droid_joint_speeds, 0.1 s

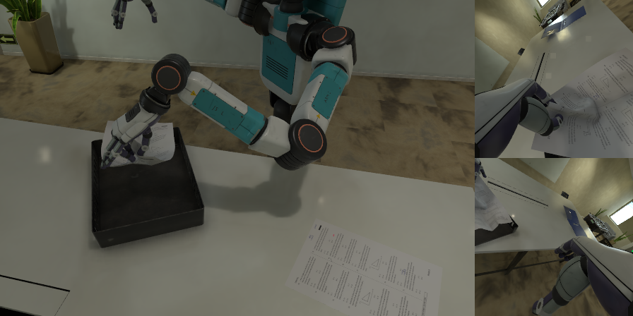R joints 110 72 -72 124 -94 94 -128, 423 -269 299, 0 0 -100, 100 0 0, 93, tips 15 -10 122, 21 103 119, 4 105 123, -13 105 119, -28 101 98. L joints 68 36 -43 93 53 -90 26, 615 171 168, -2 0 -100, -97 23 2, 5, tips 17 -39 121, 21 -59 122, 4 -59 123, -14 -121 111, -32 -110 92. Torso joints 497. Camera 770 831 703, -42 -63 -65, -84 54 1

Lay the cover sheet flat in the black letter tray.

[0.01, 0.00, 0.00, 0.00, 0.01, 0.01, 0.00, 0.00, 0.000, 0.000, 0.000, 0.000, 0.000, 0.000, 0.000, 0.000, 0.000, 0.000, 0.000, 0.000, 0.000, 0.000, 0.000, -0.09, 0.07, -0.10, 0.03, -0.01, 0.17, 0.04, 0.94, 0.000, 0.000, 0.000, 0.000, 0.000, 0.000, 0.000, 0.000, 0.000, 0.000, 0.000, 0.000, 0.000, 0.000, 0.000, -0.003]
